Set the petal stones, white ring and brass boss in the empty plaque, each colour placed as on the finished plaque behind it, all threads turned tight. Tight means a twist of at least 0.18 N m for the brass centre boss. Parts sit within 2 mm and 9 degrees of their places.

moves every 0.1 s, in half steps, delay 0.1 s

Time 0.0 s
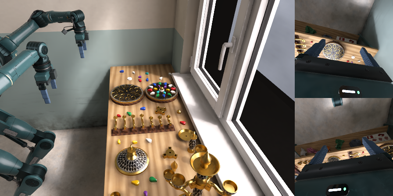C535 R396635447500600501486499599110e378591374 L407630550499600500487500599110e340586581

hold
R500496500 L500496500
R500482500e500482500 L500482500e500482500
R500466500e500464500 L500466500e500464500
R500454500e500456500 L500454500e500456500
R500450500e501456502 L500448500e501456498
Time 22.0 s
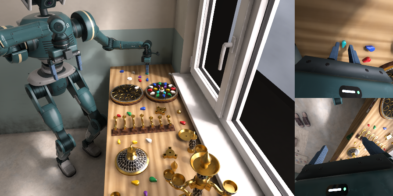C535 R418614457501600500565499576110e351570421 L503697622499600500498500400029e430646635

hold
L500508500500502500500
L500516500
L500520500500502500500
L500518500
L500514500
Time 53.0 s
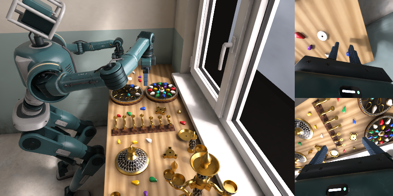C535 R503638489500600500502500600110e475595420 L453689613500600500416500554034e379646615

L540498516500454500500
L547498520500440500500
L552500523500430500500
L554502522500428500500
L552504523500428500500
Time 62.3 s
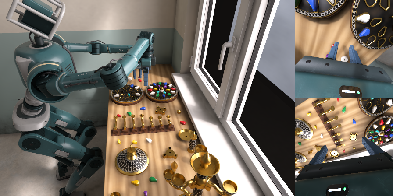C535 R503638489500600500502500600110e475595420 L488689584499600500412499452034e415639596

L521530559502464499500
L504532534501484498500
L495528518
L494518510
L497508505
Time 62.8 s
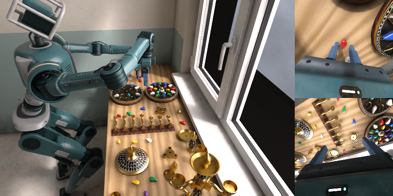C535 R503638489500600500502500600110e475595420 L490696594499600500422500438034e415640596

L500504500500500500500
hold
hold
L500500500
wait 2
L500508500500504500500
L500518500500508500500
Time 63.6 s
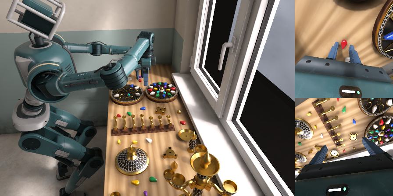C535 R503638489500600500502500600110e475595420 L490697594499600500421500438034e415640595

L499522498500506500500
L499520498500504500500
L500514500
L500508500
hold
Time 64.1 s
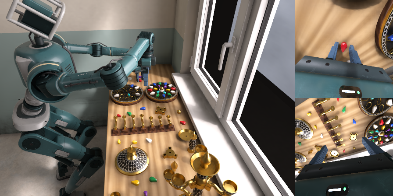C535 R503638489500600500502500600110e475595420 L490702593499600500419499441034e415642594

hold
L500500500500500500477
hold
hold
hold
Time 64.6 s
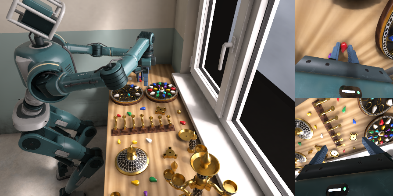C535 R503638489500600500502500600110e475595420 L490702593499600500419499441020e415642594

hold
hold
L500488500
L498474501
L497456497500498500500e496492507
L490444488500492500500
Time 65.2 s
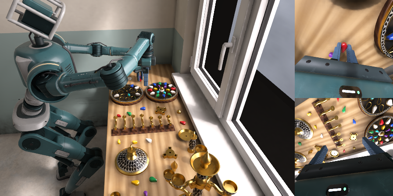C535 R503638489500600500502500600110e475595420 L490698593499600500419500441019e415641596

L476446465500476500500
L458456441500460500500
L448476425498450501500
L443494423499446502500
L442500419499444502500
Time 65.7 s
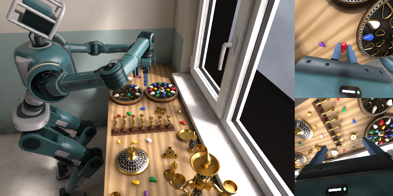C535 R503638489500600500502500600110e475595420 L480687580500600500442500419019e408644601

L442502419498444501500e483514507
L444502420498446501500e488500510
L442502419499446502500e495498505
L441502417499446502500e502494501
L442504421500450500500e505502495
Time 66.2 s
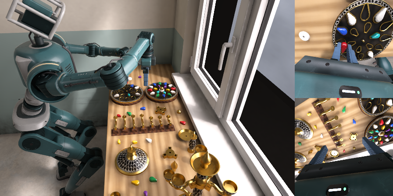C535 R503638489500600500502500600110e475595420 L464687558500600500490500401019e406645602

L453508436500466500500e504506493
L461514451499480502500e505498496
L475514470e504496499
L485512485e500502500
L492508494
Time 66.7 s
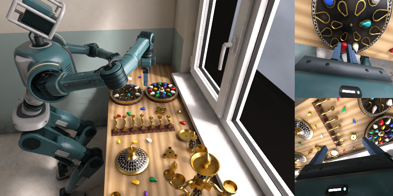C535 R503638489500600500502500600110e475595420 L454690545499600500512501401019e406645601

L498504499
L500502500
hold
hold
hold
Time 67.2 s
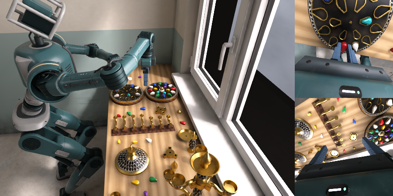C535 R503638489500600500502500600110e475595420 L453691544499600500512500401019e406646601

L495508497
L493514496
L491518496
L491518496
L493516498
L498510499
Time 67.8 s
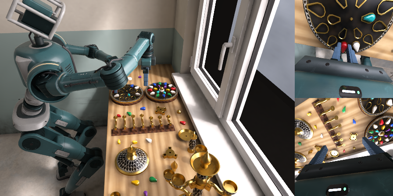C535 R503638489500600500502500600110e475595420 L451695543499600500512500401019e405648601

hold
L500504500
hold
hold
L500500500
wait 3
L500500500500500500510
L500500500500500500507
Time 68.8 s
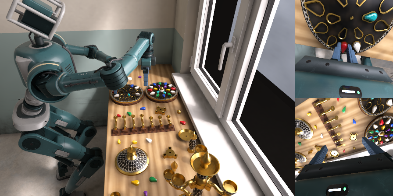C535 R503638489500600500502500600110e475595420 L451695543499600500512500401019e405648601

hold
hold
L500498500
L501490502
L501478510499500498508
L502468530
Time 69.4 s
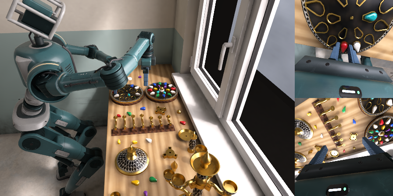C535 R503638489500600500502500600110e475595420 L451694544499600500512500401026e404647602

L503468555500498500500
L505480584
L505492605500496500500
L507498612500494500500
L506500610
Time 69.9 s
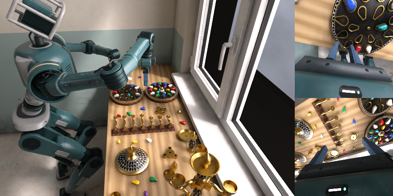C535 R503638489500600500502500600110e475595420 L452688564500600500515500401034e393641612

L507500612502496499500
L506500610502494499500
L506500610500494500500
L507500612500496500500
L506500610500496500500
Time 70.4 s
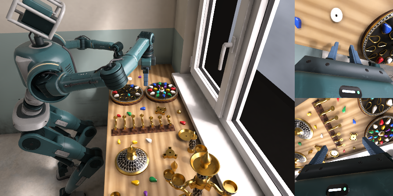C535 R503638489500600500502500600110e475595420 L454689595499600500519500402034e382636618

L506500610500494500500
L505500611502494499500
L502506603502496499500
L497516592
L492528569502498499500
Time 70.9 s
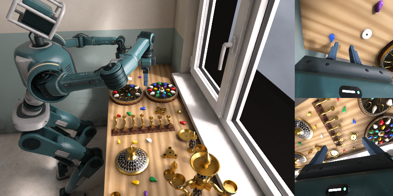C535 R503638489500600500502500600110e475595420 L455689625499600499524499403034e380634619

L487534535
L486530510
L489520499
L495510497
hold
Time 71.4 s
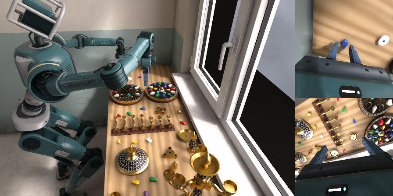C535 R503638489500600500502500600110e475595420 L452696631500600500524500403034e378636619

L499502498
hold
hold
L502510499498496501500
L503520497498494501500
L503524497500496500500
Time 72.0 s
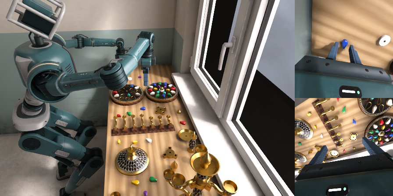C535 R503638489500600500502500600110e475595420 L452698631499600499526499403034e379637618

L502520499
L502512499500498500500
L500508500
hold
hold
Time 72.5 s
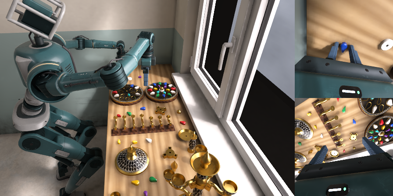C535 R503638489500600500502500600110e475595420 L452702631499600499528500404034e379638618

L500500500500500500477
hold
hold
hold
hold
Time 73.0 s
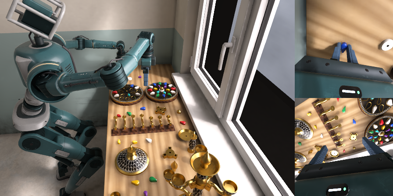C535 R503638489500600500502500600110e475595420 L452702631499600499528500404019e379638618

hold
L500488500
L500474500
L501456496500502500500
L502444485500508500500
L504444457500522500500
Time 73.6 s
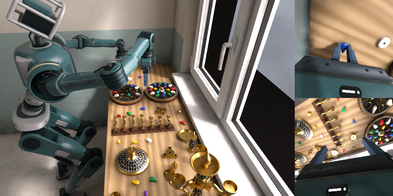C535 R503638489500600500502500600110e475595420 L452695630499600500526500404019e379635619

L509454429500536500500
L512474411500546500500
L513492405500550500500
L511500401500552500500
L511500399498552501500
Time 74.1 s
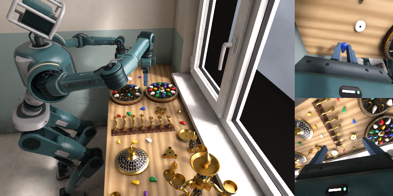C535 R503638489500600500502500600110e475595420 L455687609500600500488500401019e382635618

L511500401498552501500
L512500403500552500500
L512502403500552500500
L512500403500550500500e548502478
L512500403500550500500
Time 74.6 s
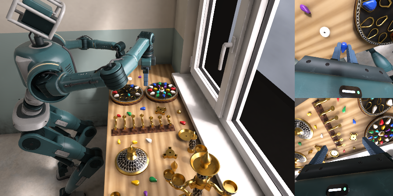C535 R503638489500600500502500600110e475595420 L458687581500600500442500419019e393637613

L511502406500544500500
L507506421500530500500
L504510441498516501500
L500514465498506501500
L496516485
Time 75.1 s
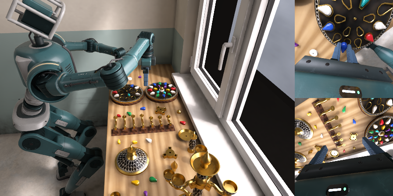C535 R503638489500600500502500600110e475595420 L460689560499600500420500440019e402640607

L496510495
L498506501
hold
hold
hold
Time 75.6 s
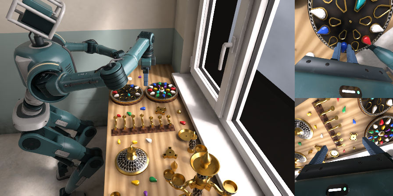C535 R503638489500600500502500600110e475595420 L459691559499600500420499440019e402640607

L497508503
L493516506
L491518507
L491518507
L495514505
L499510502
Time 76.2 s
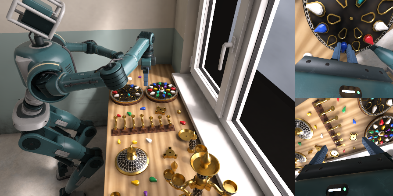C535 R503638489500600500502500600110e475595420 L458695561499600500420499439019e400642608

L500508500
hold
L500504500
hold
hold
L500500500
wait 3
L500500500500500500510
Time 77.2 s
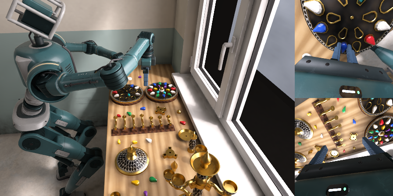C535 R503638489500600500502500600110e475595420 L458696561499600500420499439019e400642608

L500500500500500500507
hold
hold
L500496500
L501490502
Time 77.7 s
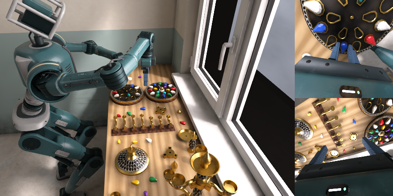C535 R503638489500600500502500600110e475595420 L458696561499600500420499439026e400642608

L507480510500498500503
L517468524500494500500
L529466544500482500500
L543478563500458500500
L555490578500436500500
